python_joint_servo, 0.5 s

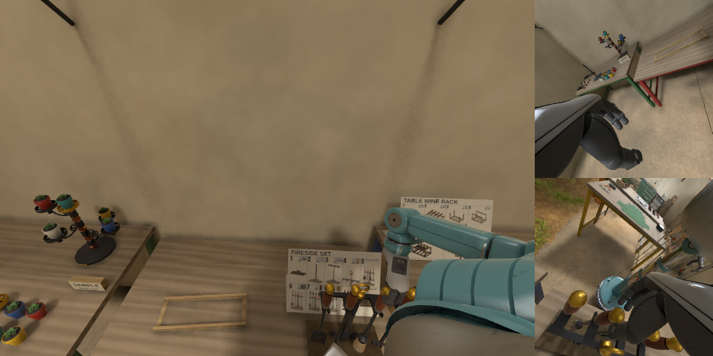R joints -45 60 27 86 86 -88 -143, 126 -565 1086, 10 -16 -98, -51 84 -19, 35, tips 15 22 124, 22 72 126, 4 71 125. L joints -63 33 12 104 48 -8 -13, 95 420 983, 0 0 -100, -100 0 0, 49, tips 15 -15 124, 21 -79 126, 4 -79 125. Torso joints 627. Base. Head -41 33. Camera 80 -58 1705, 64 -55 -54, -65 -76 0
right.servo_j([-0.792, 1.049, 0.476, 1.500, 1.507, -1.535, -2.495])
right.gripper.move(0.035)
right.move_thumb(0.015, 0.022, 0.124)
right.move_index(0.022, 0.072, 0.126)
right.move_middle(0.004, 0.071, 0.125)
left.servo_j([-1.103, 0.578, 0.205, 1.819, 0.840, -0.140, -0.229])
left.gripper.move(0.049)
left.move_thumb(0.015, -0.015, 0.124)
left.move_index(0.021, -0.079, 0.126)
left.move_middle(0.004, -0.079, 0.125)
torso.move(0.627)
base.move(0.000, 0.000, 0.000)
head.move(-0.707, 0.568)

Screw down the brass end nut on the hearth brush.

right.servo_j([-0.825, 1.178, 0.314, 1.602, 1.355, -1.493, -2.931])
right.gripper.move(0.022)
right.move_thumb(0.015, 0.028, 0.124)
right.move_index(0.021, 0.065, 0.126)
right.move_middle(0.004, 0.066, 0.125)
left.servo_j([-1.102, 0.578, 0.203, 1.817, 0.840, -0.137, -0.230])
left.move_thumb(0.015, -0.014, 0.124)
head.move(-0.706, 0.568)
